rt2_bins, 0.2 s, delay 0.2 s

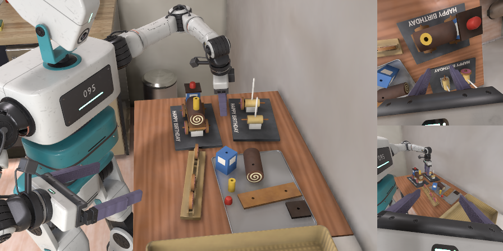R 400 -222 319, 21 91 -35, 98 -21 4, 128. L 365 416 122, 1 21 -98, -43 88 19, 61. Base. Camera 846 -671 929, -40 69 -60, 87 49 -2

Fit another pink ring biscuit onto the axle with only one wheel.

0 128 128 128 128 128 128 0 126 94 131 117 128 126 134 128 128 128
